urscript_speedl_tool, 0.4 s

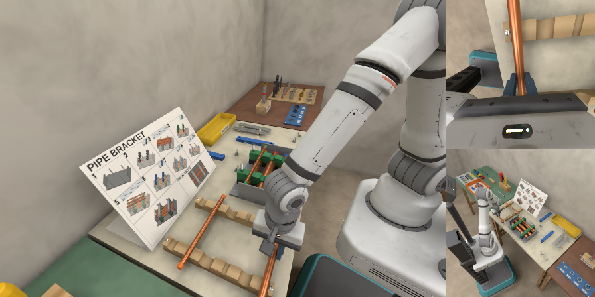R 114 521 300, -1 100 0, -91 -1 42, 17. Base. Camera 558, -2 54 84, 100 4 0

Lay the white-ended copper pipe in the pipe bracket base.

speedl(in_tool([-0.014, 0.005, -0.180, 0.00, 0.00, 0.00]), a=5)
rq_move(255)
set_base([0.000, 0.000, 0.000])
